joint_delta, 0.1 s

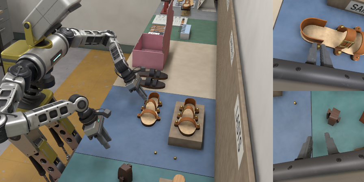R joints 74 78 -76 126 -113 68 42, 439 -289 135, 49 9 -87, 17 -98 0, 33. L joints 64 56 -84 119 -146 68 72, 490 214 48, 62 0 -79, 0 -100 0, 11. Torso joints 358. Base. Camera 743 -1198 965, -18 83 -53, 97 22 2

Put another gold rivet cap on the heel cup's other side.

R498500499500498498501500 L510495484489503494507489 T501 B500500500
